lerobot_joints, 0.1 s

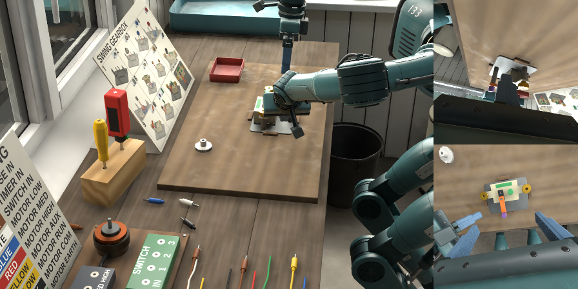R joints 101 17 -87 98 99 -90 79, 420 5 195, 6 6 -100, 6 -100 -5, 110. L joints 112 53 -132 118 -57 26 136, 413 108 86, 11 -66 -74, 98 18 -1, 0. Torso joints 291. Base. Camera 288 1635 973, 16 -83 -54, -98 -18 -2
{"right_j1.pos": 101.4, "right_j2.pos": 16.9, "right_j3.pos": -87.5, "right_j4.pos": 98.3, "right_j5.pos": 98.6, "right_j6.pos": -90.5, "right_j7.pos": 78.6, "right_grip.pos": 100, "left_j1.pos": 111.9, "left_j2.pos": 52.6, "left_j3.pos": -131.9, "left_j4.pos": 117.9, "left_j5.pos": -57.0, "left_j6.pos": 26.3, "left_j7.pos": 136.2, "left_grip.pos": 0, "t1.pos": 290.9, "forward.pos": 0.0, "left.pos": 0.0, "turn_left.pos": 0.0}

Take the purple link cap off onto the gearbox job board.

{"right_j1.pos": 101.0, "right_j2.pos": 15.9, "right_j3.pos": -86.8, "right_j4.pos": 97.6, "right_j5.pos": 100.8, "right_j6.pos": -93.8, "right_j7.pos": 81.7, "right_grip.pos": 100, "left_j1.pos": 112.0, "left_j2.pos": 52.7, "left_j3.pos": -131.8, "left_j4.pos": 117.9, "left_j5.pos": -57.0, "left_j6.pos": 26.4, "left_j7.pos": 136.2, "left_grip.pos": 0, "t1.pos": 290.8, "forward.pos": 0.0, "left.pos": 0.1, "turn_left.pos": 0.0}
